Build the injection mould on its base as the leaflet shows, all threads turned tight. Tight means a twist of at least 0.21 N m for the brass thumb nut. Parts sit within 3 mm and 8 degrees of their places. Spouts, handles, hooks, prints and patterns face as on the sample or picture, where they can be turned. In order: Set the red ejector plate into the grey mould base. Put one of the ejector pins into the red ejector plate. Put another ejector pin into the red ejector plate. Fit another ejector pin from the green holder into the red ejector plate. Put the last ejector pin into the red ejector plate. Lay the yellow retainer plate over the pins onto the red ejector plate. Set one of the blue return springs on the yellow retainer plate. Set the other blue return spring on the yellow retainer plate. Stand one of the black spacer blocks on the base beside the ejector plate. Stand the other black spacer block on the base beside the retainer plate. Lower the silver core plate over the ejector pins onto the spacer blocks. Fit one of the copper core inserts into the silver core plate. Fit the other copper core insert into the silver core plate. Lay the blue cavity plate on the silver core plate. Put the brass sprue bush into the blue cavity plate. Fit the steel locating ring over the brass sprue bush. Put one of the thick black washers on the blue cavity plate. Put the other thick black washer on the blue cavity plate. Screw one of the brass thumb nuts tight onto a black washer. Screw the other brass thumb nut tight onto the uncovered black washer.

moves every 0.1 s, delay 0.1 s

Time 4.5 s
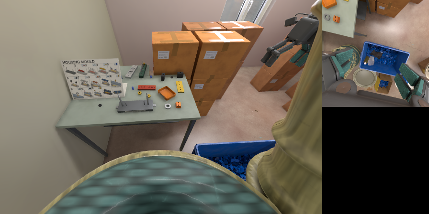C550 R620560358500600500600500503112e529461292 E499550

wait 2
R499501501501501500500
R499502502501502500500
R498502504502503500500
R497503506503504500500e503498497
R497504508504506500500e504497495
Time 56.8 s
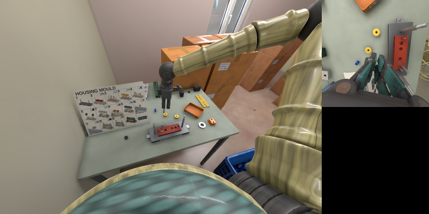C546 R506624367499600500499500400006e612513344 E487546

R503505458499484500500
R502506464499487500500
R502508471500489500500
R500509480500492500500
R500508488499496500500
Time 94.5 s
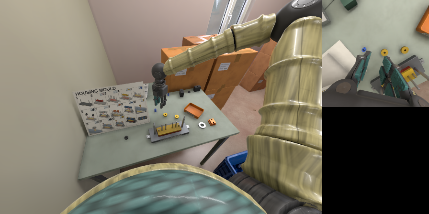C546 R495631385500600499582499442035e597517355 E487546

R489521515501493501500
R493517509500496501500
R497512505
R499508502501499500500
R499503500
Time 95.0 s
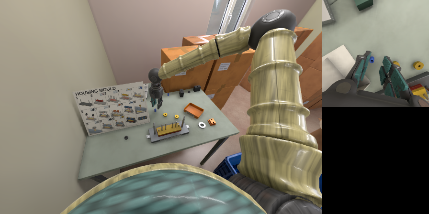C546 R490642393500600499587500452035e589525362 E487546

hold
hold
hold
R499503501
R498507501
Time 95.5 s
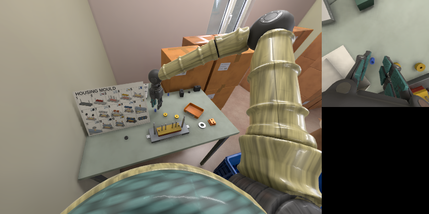C546 R489643393500600500588500452035e589525362 E487546

R498511502
R498514503
R498515502
R499515501
R499511500
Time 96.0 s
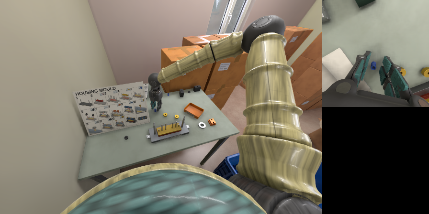C546 R489651395500600500588500452035e586529365 E487546

R499506500
hold
hold
hold
R500500499500500500473
hold
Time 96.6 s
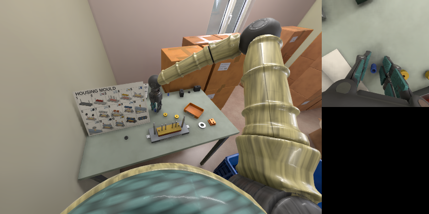C546 R488653395500600500588500452033e586530366 E487546

hold
hold
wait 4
R501496499500501500500
R502491497500502500500
R506482492500505500500
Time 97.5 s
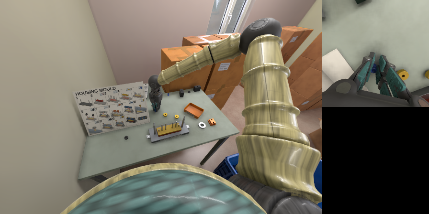C546 R489651394500600500587500451014e587529365 E487546

R509475486500509500500
R511469479500512500500
R512467473499514500500
R510468468499516499500
R507470464499516499500
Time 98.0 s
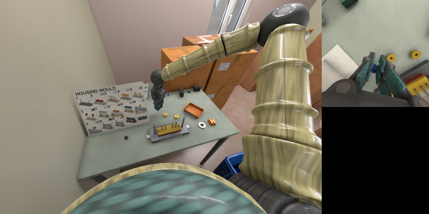C546 R494636384499600500575501434014e596517356 E487546

R504475461500516499500
R503480458500516500500
R503486456499517500500e502477482
R502491456499517500500
R501497458499516500500
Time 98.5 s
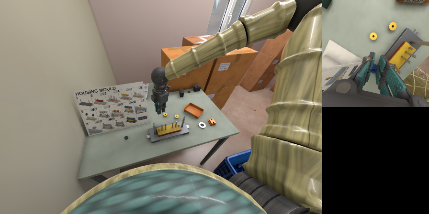C546 R497625364500600501554501416014e599506347 E487546

R502503462499514500500
R502507469499512500500
R502510476499510500500
R502513484499506499500
R501514491500503500500
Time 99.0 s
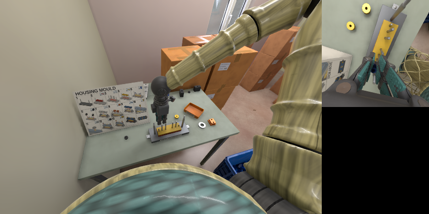C546 R498627345500600500531500405014e595499343 E487546

R500514497
R500512499500501500500
R500509500
R499506500
hold
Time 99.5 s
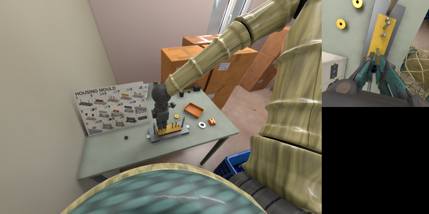C546 R498634342500600500528500404014e591500346 E487546

hold
hold
R500501500
R499503500
R499505500
R499506500
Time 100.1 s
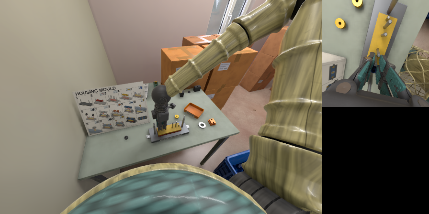C546 R498636342500600500528500404014e590501347 E487546

R500507500
R500507500
R500505500
hold
R500501500
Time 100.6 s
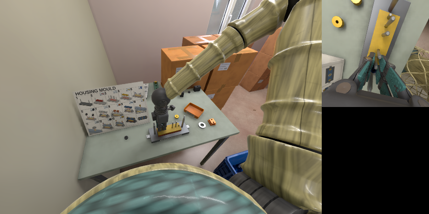C546 R498639343500600500528500404014e588502348 E487546

hold
hold
hold
R499501500
R499504500
R500506500
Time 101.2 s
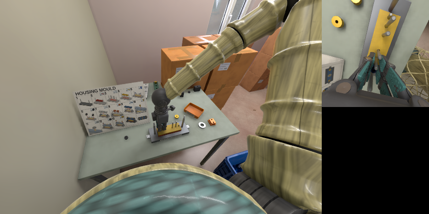C546 R498639343500600500528500404014e588502349 E487546

R500507500
R500505499
R500503499
R500502500
hold
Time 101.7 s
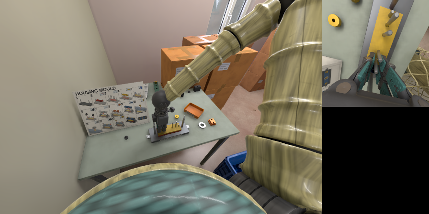C546 R498642343500600500528500404014e587503350 E487546

hold
R499501500500500500517
hold
R500500500
hold
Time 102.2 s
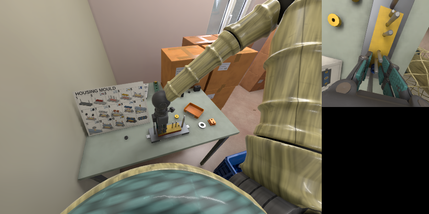C546 R498643343500600500528500404031e586504350 E487546

R500497499
R500495499
R500487501500502500504
R501477502500504500500
R502468505500508500500
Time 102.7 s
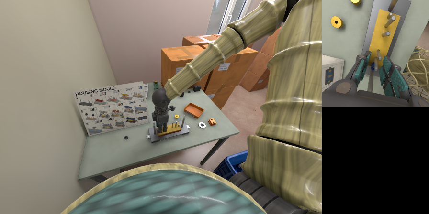C546 R498638343500600500526500403035e588502349 E487546

R504462509500512500500
R505463516500514500500
R507469524500515499500
R509476532500516499500
R509482539500516500500
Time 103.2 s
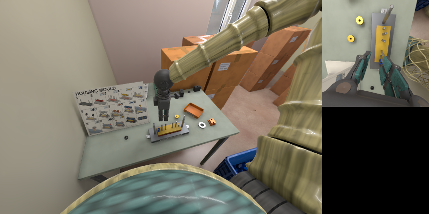C546 R501620352500600500502500400035e600496338 E487546

R510487543500516500500
R510492546500516499500
R511496548500516499500
R510499548501516500500
R510501548501516500500e494503507
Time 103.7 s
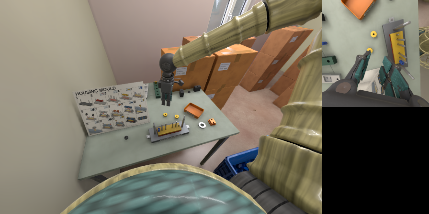C546 R507614379500600499468499405035e605499338 E487546

R510503550501516499500
R509506550501515499500
R509509549501516500500
R508512547501516500500
R507516546501516500500
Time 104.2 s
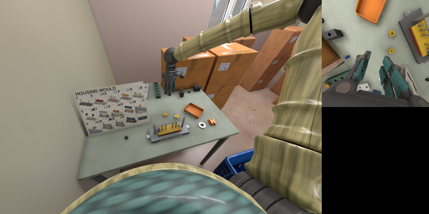C546 R512618404500600499443499418035e600502343 E487546

R505521544501516499500
R504525541501515499500
R503527536501514500500
R503528532501513500500e482516517
R502527526501512500500
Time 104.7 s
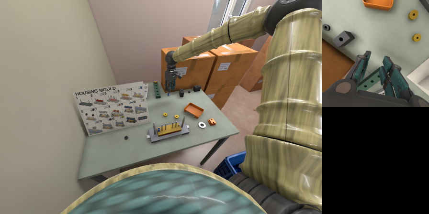C546 R515630427500600499422499437035e592512354 E487546

R500524520501509500500
R500519513501506500500
R501515508501503500500
R500511504501502500500
R499507501
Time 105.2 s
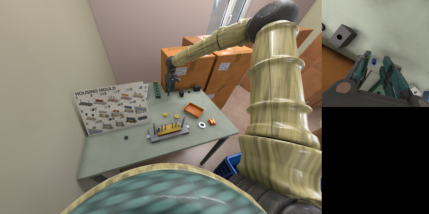C546 R516641435500600499415499448035e585519361 E487546

hold
R500501499
hold
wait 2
R499502500
R499506500
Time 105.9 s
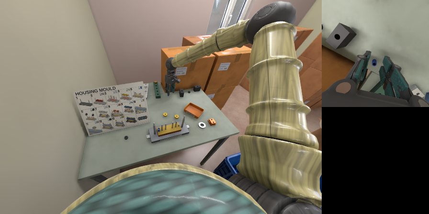C546 R516643435500600499414500449035e585520361 E487546

R498511500
R498515500
R499516499
R500515499
R500510500
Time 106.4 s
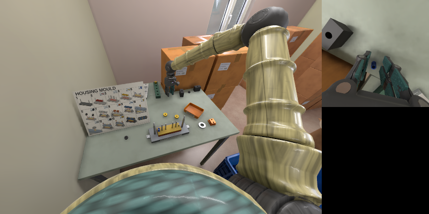C546 R515650435500600499414500449035e583524364 E487546

R499506500
hold
hold
hold
R500500500500500500473
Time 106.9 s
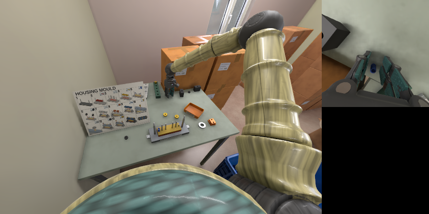C546 R515652435500600499414500449035e583525364 E487546

hold
hold
hold
hold
hold
R500496497500499500500
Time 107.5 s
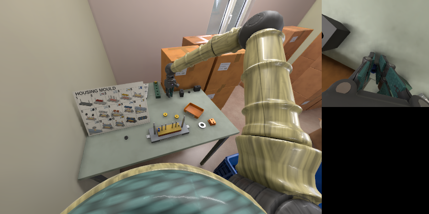C546 R515653436500600499414500449014e583525364 E487546

R501492494500497500500
R503485486501494500500
R505480477500490500500
R507477467499487500500e520479482
R508476462500484500500
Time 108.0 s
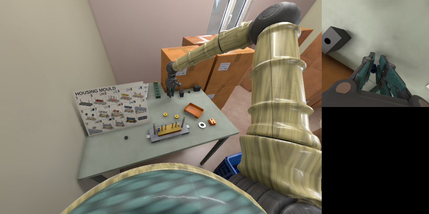C546 R518644426500600500423500436014e590518358 E487546

R508476459500482500500
R508477457499482500500
R508479458499483500500
R508479458499482499500
R508480458499482499500
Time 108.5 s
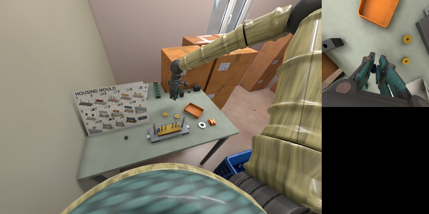C546 R522633405500600501445501416014e603510348 E487546

R507481458499483500500
R507483459499483500500e524492477
R506484460498483500500e521493479
R505484462499483500500e521496480
R504485463499483499500
